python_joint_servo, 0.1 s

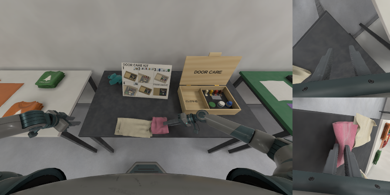R joints 24 52 -62 100 108 -40 10, 451 -145 34, 5 83 -56, 3 56 83, 15. L joints 29 89 -66 132 37 -49 28, 425 463 141, 42 0 -91, 53 82 24, 42. Torso joints 853. Base. Head 0 52. Camera 129 1 771, 62 0 -79, 0 -100 0
right.servo_j([0.424, 0.911, -1.076, 1.741, 1.887, -0.692, 0.176])
right.gripper.move(0.015)
left.servo_j([0.502, 1.550, -1.160, 2.295, 0.653, -0.859, 0.483])
left.gripper.move(0.042)
torso.move(0.853)
base.move(0.000, 0.000, 0.000)
head.move(0.000, 0.906)

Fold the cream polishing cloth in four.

right.servo_j([0.417, 0.917, -1.065, 1.740, 1.908, -0.700, 0.157])
right.gripper.move(0.021)
